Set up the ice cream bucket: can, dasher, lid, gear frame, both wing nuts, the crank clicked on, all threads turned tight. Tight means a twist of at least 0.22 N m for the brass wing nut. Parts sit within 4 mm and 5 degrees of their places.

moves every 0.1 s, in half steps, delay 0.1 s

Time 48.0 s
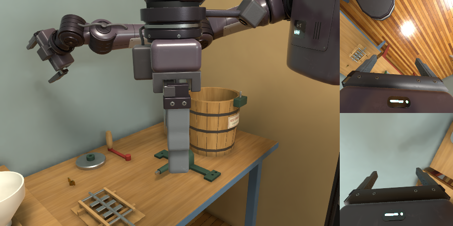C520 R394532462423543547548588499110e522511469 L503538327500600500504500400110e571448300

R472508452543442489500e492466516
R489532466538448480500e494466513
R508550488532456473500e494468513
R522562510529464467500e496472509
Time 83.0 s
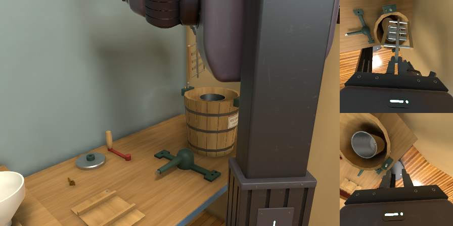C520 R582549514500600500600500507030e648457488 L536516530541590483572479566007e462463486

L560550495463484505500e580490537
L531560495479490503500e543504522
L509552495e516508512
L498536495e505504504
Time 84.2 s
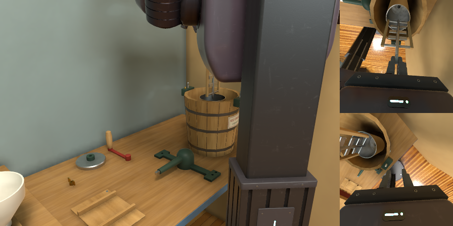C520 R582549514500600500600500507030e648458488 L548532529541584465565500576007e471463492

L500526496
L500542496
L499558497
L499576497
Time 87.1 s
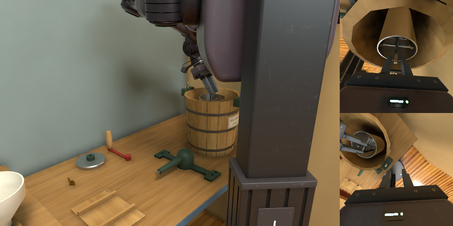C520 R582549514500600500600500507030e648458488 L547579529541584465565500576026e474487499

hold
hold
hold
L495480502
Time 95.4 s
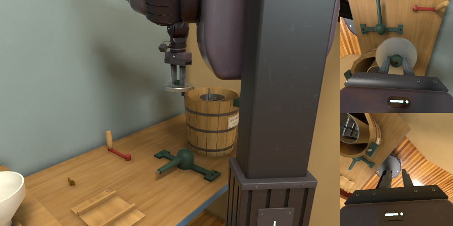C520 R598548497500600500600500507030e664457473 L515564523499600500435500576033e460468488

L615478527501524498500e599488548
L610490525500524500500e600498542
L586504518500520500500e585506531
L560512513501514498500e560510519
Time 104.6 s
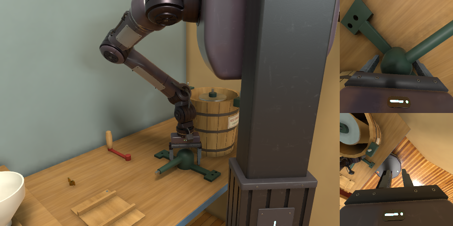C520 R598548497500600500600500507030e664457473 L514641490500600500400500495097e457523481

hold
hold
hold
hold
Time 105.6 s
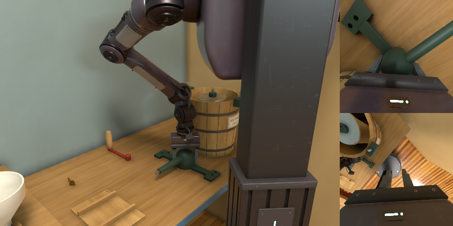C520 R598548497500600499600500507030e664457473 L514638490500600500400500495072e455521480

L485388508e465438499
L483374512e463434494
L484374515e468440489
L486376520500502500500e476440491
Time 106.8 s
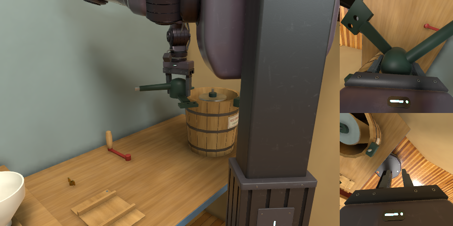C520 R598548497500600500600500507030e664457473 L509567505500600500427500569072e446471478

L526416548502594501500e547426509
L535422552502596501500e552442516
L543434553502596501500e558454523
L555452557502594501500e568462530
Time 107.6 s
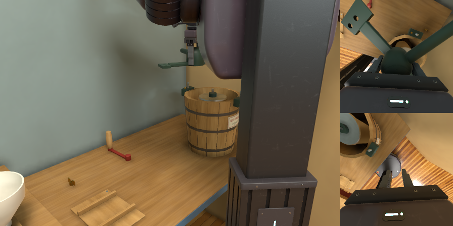C520 R598548497500600500600500507030e664457473 L528547527500600499554500584072e470453487

L564556514503594499500e571518533
L550564501503582499500e560522528
L537564495503568499500e549524523
L520552494501544498500e533522515
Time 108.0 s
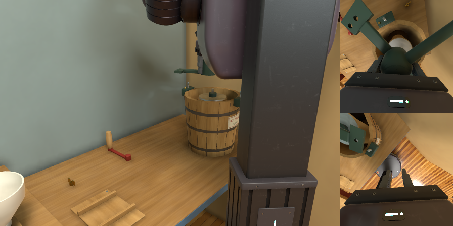C520 R598548497500600500600500507030e665457473 L544561531499600500597501523072e488458495

L507536494501520498500e517520510
L500516496503506499500e506512505
L497500496503502499500e504502502
hold
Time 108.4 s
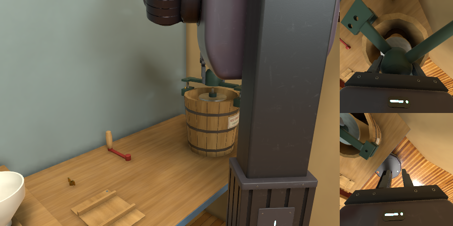C520 R598548497500600500600500507030e665457473 L546569531499600501600501508072e490460496

hold
hold
hold
L497494496
L495494496
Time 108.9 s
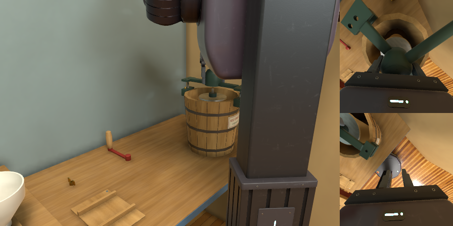C520 R598548497500600500600500507030e665457473 L546569531499600501600500508072e490460496

hold
hold
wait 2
L497496496
L497500496
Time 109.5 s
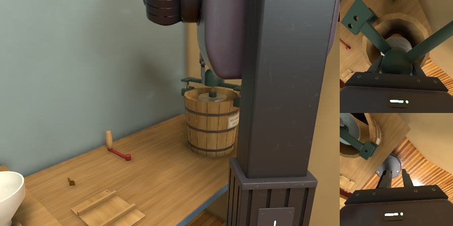C520 R598548497500600500600500507030e665457473 L546569531500600501600500508072e490460496

L497504496
L499506497
L499506497
L498504499
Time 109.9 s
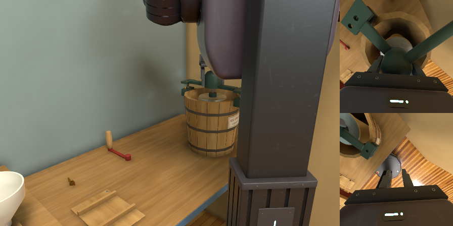C520 R598548497500600500600500507030e665457473 L546571531500600500600500508072e490462497

L498500499
hold
L497494496501500498500
hold
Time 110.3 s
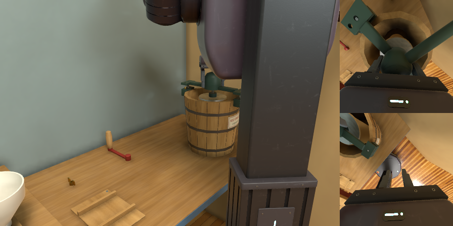C520 R598548497500600500600500507030e665457473 L545573531500600501600500508072e490463497

hold
L499498497
L499504497
L499510497
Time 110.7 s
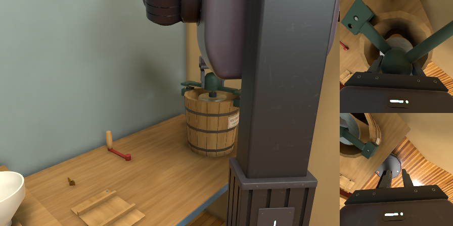C520 R598548497500600500600500507030e665457473 L545574531500600500600500508072e490463498

L499510497
L499508497
L499506497
hold
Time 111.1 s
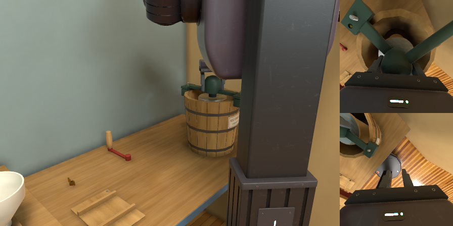C520 R598548497500600500600500507030e665457473 L546577531500600500600500508072e491465498

hold
hold
L497502496500500500520
hold
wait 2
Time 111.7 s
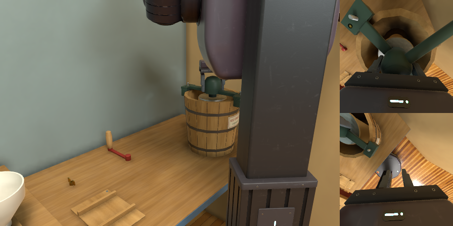C520 R598548497500600500600500507030e664457473 L546577531500600500600500508072e491466499

hold
hold
hold
hold
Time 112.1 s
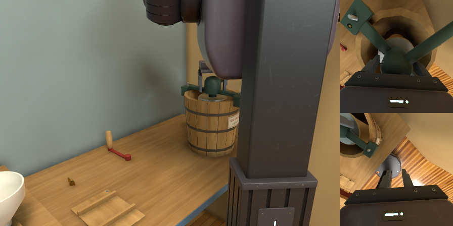C520 R598548497500600500600500507030e664457473 L545577531500600500600500508092e491466499

hold
hold
R482498516500500500532 L498478499
R466498535 L498456499
R449498551500502500500 L495436496
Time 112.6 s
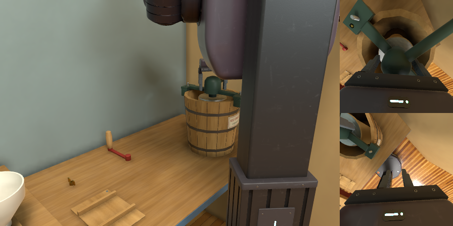C520 R595548501500600499600500507030e661456477 L546573531500600501600500508092e490463498

R440498562 L489422490
R446500554502502501500 L476422476e470450470
R459498540502502501500 L460428459500498500500
R478496518 L440442439
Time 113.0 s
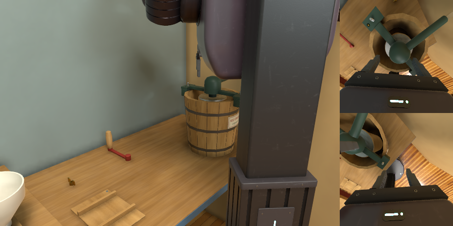C520 R584548514500600500600500505062e649454486 L540556526500600501600500508092e482453491

R493498501 L426458426
R499500497 L421472419497498501500
L419482418e416490443
L419490418497498501500e417498437
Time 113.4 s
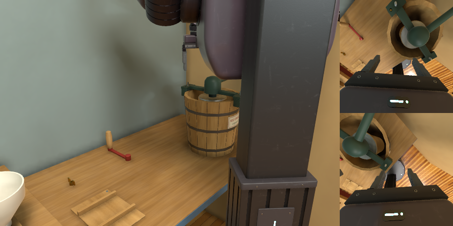C520 R583548514500600500600500505062e648455487 L524549509500600500600500509092e462448478

L422492422e420506434
L436494435e435510441
Re496494500 L452494451499498502500e453512454
L475496473e475508477
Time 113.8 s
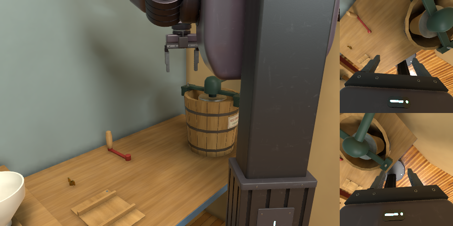C520 R583548514500600500600500505062e648455487 L510548496500600500599500510092e450450467

L493500490e495502497
Le502498505
hold
hold
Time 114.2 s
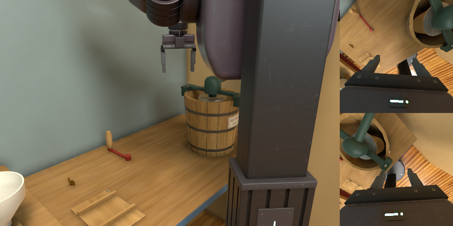C520 R583548514500600500600500505062e648454486 L508548495499600500599501511092e446451464

hold
R500496496
L502498496
R502498496
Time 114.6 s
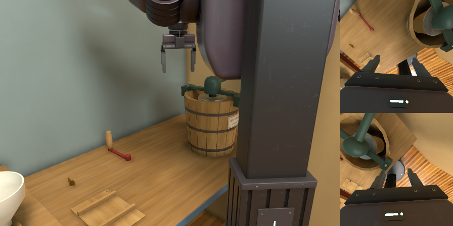C520 R583548514500600500600500505062e648454486 L508548494499600500599501511092e447451464

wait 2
L501498498
B500500503
B502499510
B504499521
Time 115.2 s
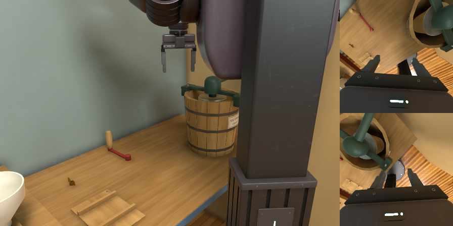C520 R582548514500600500600500506062e647454488 L508548494499600500599501511092e446450463

B506498533
B507498543
B509498552
B511498559
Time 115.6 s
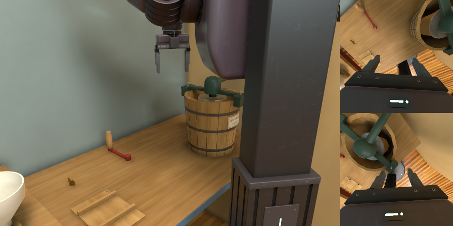C520 R572548519500600500599500517062e637454502 L500548491499600499597501522092e441450452

B512497566
B512497571
B513497575
B513497576
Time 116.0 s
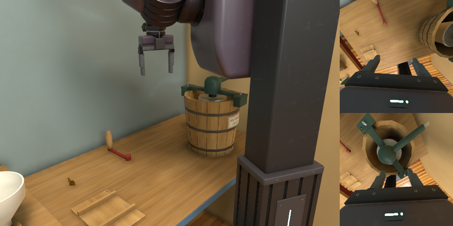C520 R550548526500600500593500537062e617454523 L486548483499600499591501542092e436450432

B513497576
B513497575
B513497572
B512497567
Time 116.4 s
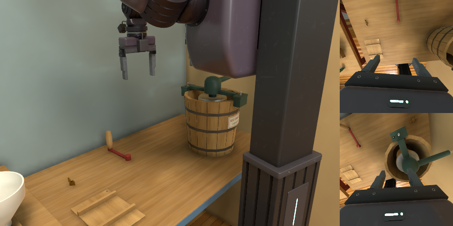C520 R527548527500600500583500555062e597454536 L473548472500600499580501560092e435450415

B510497561
B509498554
B508498545
B506498535
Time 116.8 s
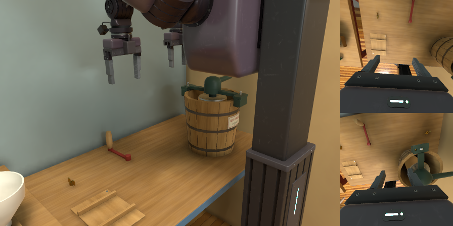C520 R505548524500600500570500572062e569454548 L463548459500600499566501575092e439450394

B504499524
B502500513
hold
hold
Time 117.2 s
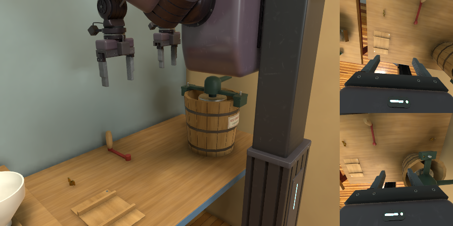C520 R498548522500600500565500576062e563454550 L461548455500600499561501579092e440451389

hold
hold
hold
R498514523500498500500
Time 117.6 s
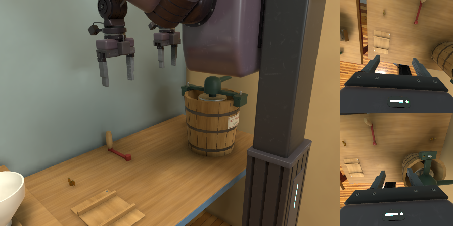C520 R499548522500600500565500576062e563454550 L461548455500600499561501579092e440450389

R496530551500496500500
R499548577500496500500
R502562594500494500500
R510572597500492500500e509550524
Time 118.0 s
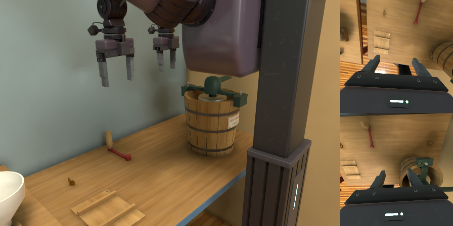C520 R497554532500600500564500577062e564457552 L461548454500600499561501579092e440450389

R515576595501492503500e514562526
R523580592501494503500e518564524
R528582591502494501500e518570522
R533584586502494501500e514570518
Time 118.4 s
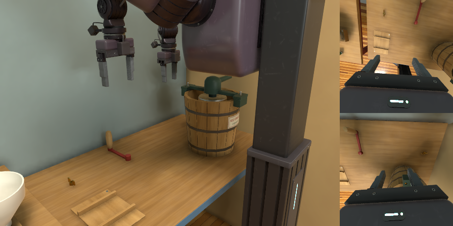C520 R501574557500600499559500581062e569474559 L461548455500600499561501579092e440451389

R537584581502494501500e514568513
R543586578502492501500e514558509
R548586573502492501500e511556505
R555586567500494500500e512556503 Le500500504
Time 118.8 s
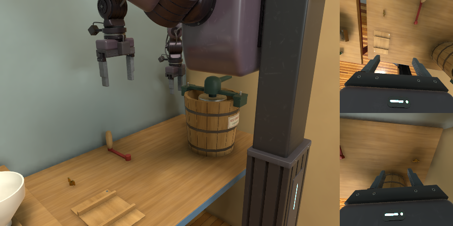C520 R510594575500600500554500584062e572487561 L461548455500600499561501579092e440451389

R560588561500494500500
R567586551502492501500
R570580539501492503500e519548498
R563566525e521546497
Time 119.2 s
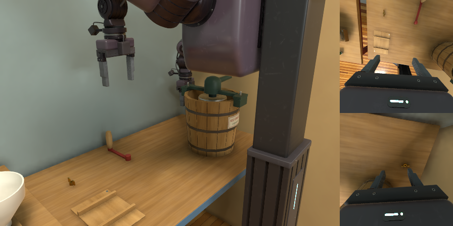C520 R524613588501600500549500587062e576498561 L461548455500600499561501579092e440450389

R551548513502498501500
R527522504
hold
hold
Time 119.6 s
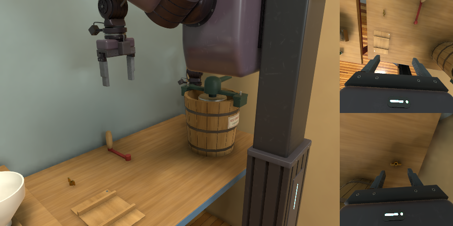C520 R533622591500600500548500588062e579501560 L461548455500600499561501579092e440450389

hold
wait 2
R499498497
hold
R499498497
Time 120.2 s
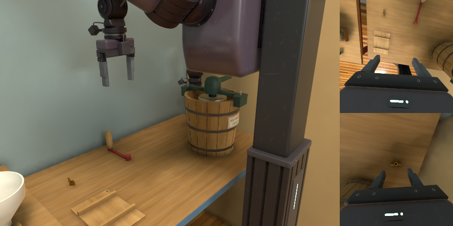C520 R532622591500600500548500588062e579501560 L461548455500600499561501579092e440450389

hold
hold
R501514498
R502532496500504500500
R500550496500506500500
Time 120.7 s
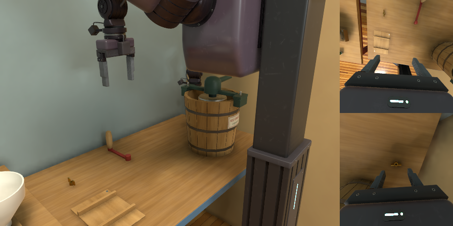C520 R532623591500600500548500588062e578502560 L461548455500600499561501579092e440450389

R499558497500504500500
R500556496500502500500
R501546498
R501530498
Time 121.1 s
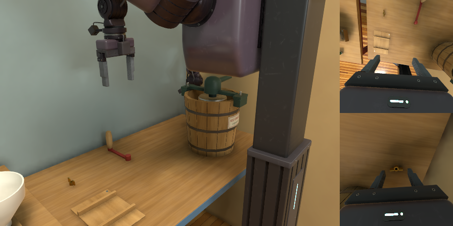C520 R532637590500600499551500586062e571513557 L461548455500600499561501579092e440450389

R501516498
hold
hold
R501498498500500500466
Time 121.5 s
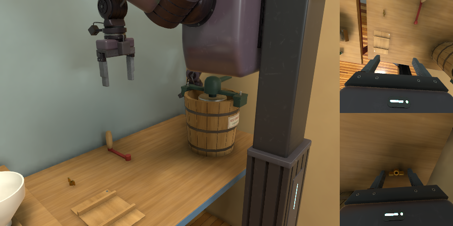C520 R532641591500600500551500586062e569515557 L461548455500600499561501579092e440450389

hold
R502498496
hold
hold
hold
